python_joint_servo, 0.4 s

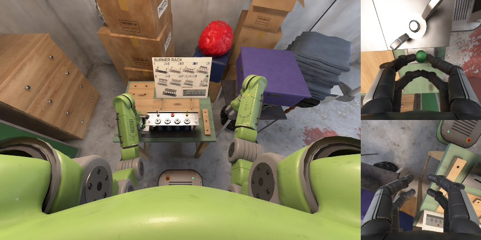R joints 18 -17 80 42 130 134 3, 483 -328 146, 0 0 -100, -34 94 0, 26, tips 18 -21 147, 18 21 147, -18 21 146, -18 -21 146. L joints 11 -10 31 92 121 148 104, 437 264 78, 1 0 -100, -100 9 -1, 17, tips 19 16 146, 18 -17 146, -18 -5 141, -18 5 142. Torso joints 774. Base. Head 0 62. Camera 97 0 796, 47 0 -88, 0 -100 0
right.servo_j([0.313, -0.295, 1.402, 0.739, 2.274, 2.337, 0.045])
right.gripper.move(0.026)
right.move_thumb(0.018, -0.021, 0.147)
right.move_index(0.018, 0.021, 0.147)
right.move_middle(-0.018, 0.021, 0.146)
right.move_ring(-0.018, -0.021, 0.146)
left.servo_j([0.189, -0.176, 0.543, 1.603, 2.103, 2.577, 1.823])
left.gripper.move(0.017)
left.move_thumb(0.019, 0.016, 0.146)
left.move_index(0.018, -0.017, 0.146)
left.move_middle(-0.018, -0.005, 0.141)
left.move_ring(-0.018, 0.005, 0.142)
torso.move(0.774)
base.move(0.000, 0.000, 0.000)
head.move(-0.002, 1.083)

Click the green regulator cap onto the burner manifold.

right.servo_j([0.313, -0.291, 1.400, 0.737, 2.274, 2.337, 0.046])
right.gripper.move(0.027)
right.move_thumb(0.018, -0.022, 0.147)
right.move_index(0.018, 0.020, 0.147)
right.move_ring(-0.018, -0.020, 0.146)
left.servo_j([0.189, -0.164, 0.514, 1.607, 2.131, 2.543, 1.851])
left.gripper.move(0.002)
left.move_thumb(0.019, -0.011, 0.132)
left.move_index(0.019, 0.021, 0.124)
left.move_middle(-0.018, 0.019, 0.127)
left.move_ring(-0.018, -0.019, 0.127)
